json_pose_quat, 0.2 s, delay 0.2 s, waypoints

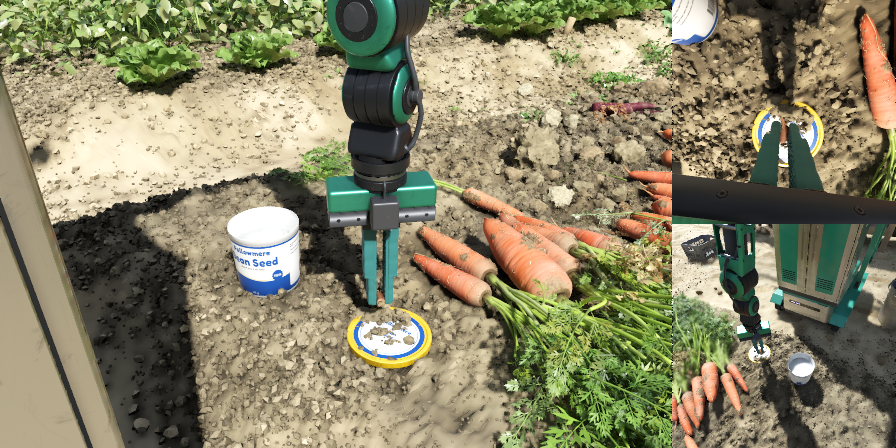R 759 -27 162, 0 1 -100, 71 -71 0, 10. Camera 296 -369 585, 65 59 -48, 65 -76 -4
{"arm": {"position": [0.759, -0.027, 0.162], "rotation": [0.002, -0.924, -0.383, -0.002], "gripper": 0.010}}

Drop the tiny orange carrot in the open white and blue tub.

{"arm": {"position": [0.751, 0.044, 0.232], "rotation": [-0.001, -0.924, -0.382, 0.000], "gripper": 0.008}}
